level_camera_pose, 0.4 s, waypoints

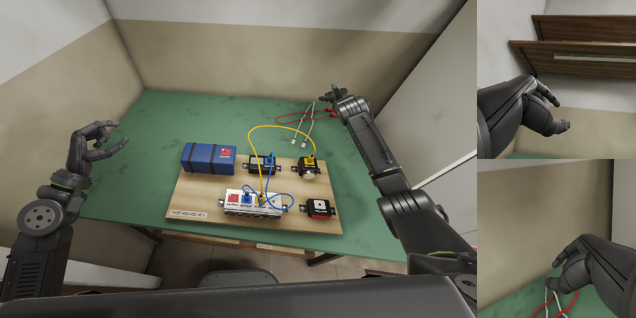R 333 409 608, -40 56 73, 83 -12 55, 10, tips 12 23 105, 13 55 105, 6 36 62, -8 34 56, -18 33 50. L -273 292 292, 68 16 72, 36 78 -52, 15, tips 13 -20 105, 13 -59 105, 6 -37 62, -8 -34 55, -18 -33 50. Base. Head -3 53. Camera 531, 0 80 60, 100 0 0
R583602402460556573583488555010t500500500i500500500m500500500r500500500l500500500 L432573323568516572536578448015t500500500i500500500m500500500r500500500l500500500 B500500500 E500500

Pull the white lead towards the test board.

R584615415470558576593499537010 L432573323568516572536578448014m500501500 E501500
